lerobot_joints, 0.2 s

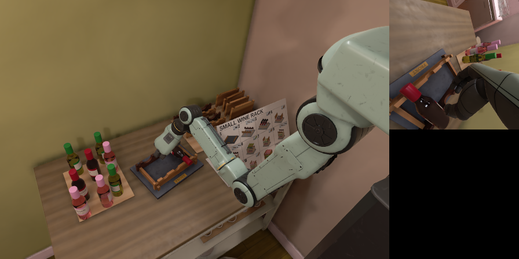R joints -13 11 99 21 -88 -104, 588 170 134, 53 -15 -83, -27 90 -34, 41, tips 20 25 149, 31 86 150, 9 86 150, -13 49 80. Torso joints 833. Base. Camera -141 429 1012, 63 -34 -70, -42 -91 6
{"j1.pos": -13.2, "j2.pos": 10.9, "j3.pos": 99.0, "j4.pos": 20.5, "j5.pos": -88.2, "j6.pos": -104.0, "grip.pos": 36, "thumb_x.pos": 19.8, "thumb_y.pos": 25.5, "thumb_z.pos": 148.6, "index_x.pos": 31.0, "index_y.pos": 85.6, "index_z.pos": 150.0, "middle_x.pos": 8.5, "middle_y.pos": 85.6, "middle_z.pos": 150.2, "ring_x.pos": -13.3, "ring_y.pos": 48.5, "ring_z.pos": 79.8, "t1.pos": 832.9, "forward.pos": 0.0, "left.pos": 0.0, "turn_left.pos": 0.0}

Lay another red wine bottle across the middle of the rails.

{"j1.pos": -17.2, "j2.pos": 16.1, "j3.pos": 96.4, "j4.pos": 21.4, "j5.pos": -91.5, "j6.pos": -93.7, "grip.pos": 32, "thumb_x.pos": 19.8, "thumb_y.pos": 30.0, "thumb_z.pos": 148.1, "index_x.pos": 30.5, "index_y.pos": 83.0, "index_z.pos": 150.0, "middle_x.pos": 8.0, "middle_y.pos": 82.7, "middle_z.pos": 149.2, "ring_x.pos": -13.3, "ring_y.pos": 48.5, "ring_z.pos": 78.4, "t1.pos": 832.9, "forward.pos": 0.0, "left.pos": 0.0, "turn_left.pos": 0.0}
